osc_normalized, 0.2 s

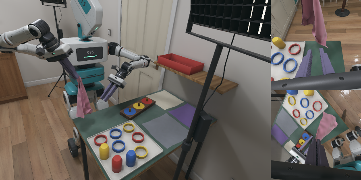R 492 -219 380, 9 45 -89, -75 -55 -36, 2. L 475 -55 184, 13 -73 -67, -98 -18 0, 24. Base. Camera 1251 -425 723, -69 55 -48, 59 80 8

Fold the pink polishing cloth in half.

[-0.001, 0.000, 0.000, -0.027, -0.091, 0.154, 1.00, 0.000, 0.000, 0.000, 0.000, 0.000, 0.000, 0.63, 0.000, 0.000, 0.000]
